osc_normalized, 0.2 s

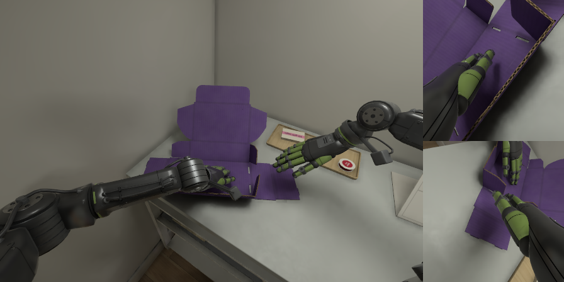R 364 -404 99, -7 -17 -98, 45 88 -18, 30, tips 56 104 74, 27 144 96, 4 154 102, -18 145 97, -40 123 85. L 431 -119 -1, -6 6 -100, -75 65 9, 30, tips 56 -104 74, 27 -143 97, 4 -153 102, -17 -145 98, -40 -123 85. Base. Head -15 44. Camera 98 -23 571, 70 -19 -69, -26 -96 0

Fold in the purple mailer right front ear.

[0.148, 0.074, 0.065, 0.146, -0.096, -0.167, 0.38, 0.000, 0.000, 0.000, 0.000, 0.000, 0.000, 0.000, 0.000, 0.000, 0.000, 0.000, 0.000, 0.000, 0.000, 0.000, 0.000, 0.000, 0.000, 0.000, 0.000, 0.000, 0.69, 0.000, 0.000, 0.000, 0.000, 0.000, 0.000, 0.000, 0.000, 0.000, 0.000, 0.000, 0.000, 0.000, 0.000, 0.000, 0.000, 0.000, 0.000, 0.000, 0.000]
